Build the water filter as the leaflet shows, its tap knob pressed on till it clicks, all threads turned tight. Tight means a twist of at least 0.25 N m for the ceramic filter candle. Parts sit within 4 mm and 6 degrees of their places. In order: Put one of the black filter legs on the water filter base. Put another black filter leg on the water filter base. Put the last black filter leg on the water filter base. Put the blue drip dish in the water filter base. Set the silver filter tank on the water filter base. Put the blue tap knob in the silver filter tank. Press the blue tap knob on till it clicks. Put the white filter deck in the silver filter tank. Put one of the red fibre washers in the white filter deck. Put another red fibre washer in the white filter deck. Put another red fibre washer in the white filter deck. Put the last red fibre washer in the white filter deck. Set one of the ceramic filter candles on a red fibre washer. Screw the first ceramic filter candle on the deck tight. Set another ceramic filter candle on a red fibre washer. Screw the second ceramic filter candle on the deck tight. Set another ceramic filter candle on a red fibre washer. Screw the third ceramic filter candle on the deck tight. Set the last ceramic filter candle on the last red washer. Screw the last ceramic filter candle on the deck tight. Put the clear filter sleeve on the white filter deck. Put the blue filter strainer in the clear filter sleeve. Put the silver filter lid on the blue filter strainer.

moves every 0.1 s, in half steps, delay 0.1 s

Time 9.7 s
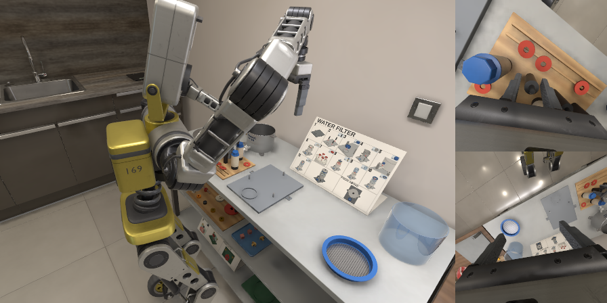C532 R544569422500600500460500592110e515537360 L503683530487597478414500552026e447596554

hold
L500488500
L500466500
L500436500e486472501
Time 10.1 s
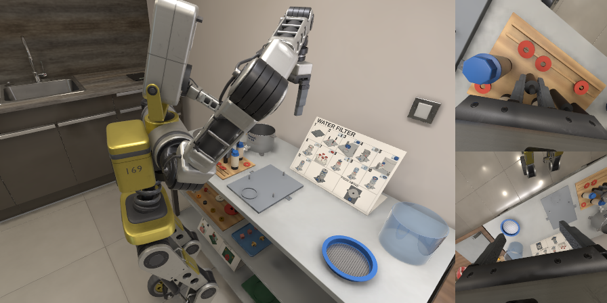C532 R544569422500600500460500592110e515537360 L502683530486597478414500552023e447596554

L500410500e477460501
L500396500
L503394499
L524412490499488502500
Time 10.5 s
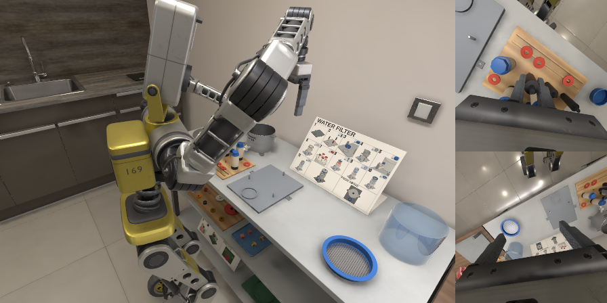C532 R544569422500600500460500592110e515538360 L503664530487597478414500552023e442589555

L561442477499466502500
L592472466500444500500
L610496458500426500500e576484478
L616506455501414498500e577482472
